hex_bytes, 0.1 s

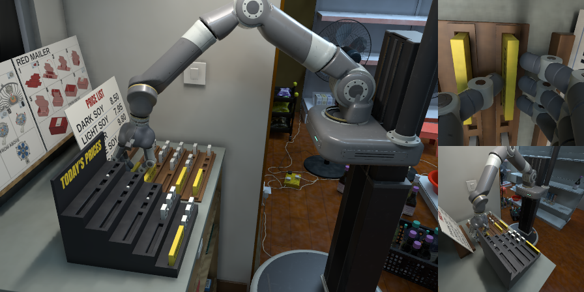R -262 636 1038, -17 98 2, -97 -18 14, 17, tips 0 -21 176, 30 19 178, 0 19 178, -30 19 178. Base. Camera 1541, 2 46 89, 100 -4 0

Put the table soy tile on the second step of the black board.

800800800800800800E618008178018007DF8008007E18008007E6800800800800
